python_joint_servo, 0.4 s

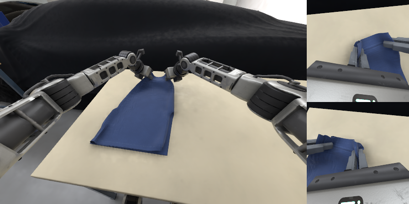R joints 80 12 -81 52 72 -47 15, 695 -23 237, 57 36 -74, 47 -88 -7, 8. L joints 74 18 -67 52 73 -52 -2, 700 86 236, 54 -40 -74, -53 -84 7, 7. Torso joints 306. Base. Head 6 43. Camera 123 8 575, 73 7 -68, 10 -100 0
right.servo_j([1.390, 0.211, -1.414, 0.909, 1.248, -0.820, 0.268])
right.gripper.move(0.008)
left.servo_j([1.293, 0.318, -1.176, 0.915, 1.266, -0.911, -0.033])
left.gripper.move(0.007)
torso.move(0.306)
base.move(0.000, 0.000, 0.000)
head.move(0.099, 0.750)

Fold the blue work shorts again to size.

right.servo_j([1.486, 0.299, -1.402, 1.118, 1.235, -0.951, 0.400])
right.gripper.move(0.006)
left.servo_j([1.368, 0.415, -1.169, 1.133, 1.250, -1.039, 0.117])
left.gripper.move(0.006)
